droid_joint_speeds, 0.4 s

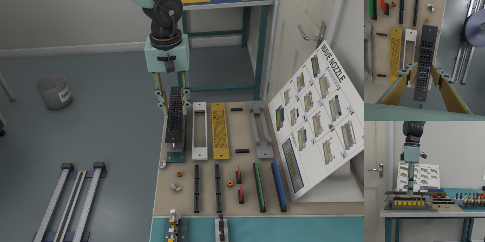R joints -32 49 92 0 39 -58, 756 445 117, 0 0 -100, -100 0 0, 49. Torso joints 223. Camera 868 -335 766, -9 73 -67, 100 4 -9

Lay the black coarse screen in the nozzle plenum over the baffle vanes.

[0.00, 0.06, 0.01, 0.00, -0.07, 0.00, 0.77, 0.000]
